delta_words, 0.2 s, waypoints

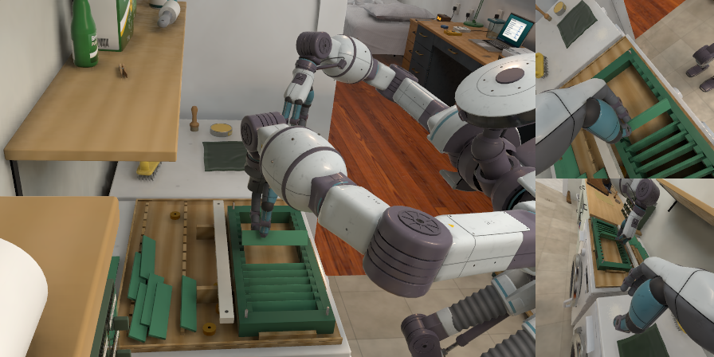R 131 628 1484, 0 100 0, -48 0 -88, 56, tips 21 19 153, 34 96 154, 9 96 155. L 41 719 1062, 3 87 -49, 10 -50 -86, 1, tips 21 -46 153, 30 -67 154, 6 -67 154. Base. Camera 825, 3 48 88, 100 -7 0

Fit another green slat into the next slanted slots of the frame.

R right 0t500500500 L right 1 down 14 near 3 tipaway 0 close 1t501484495i500510496m501507497 B500500500
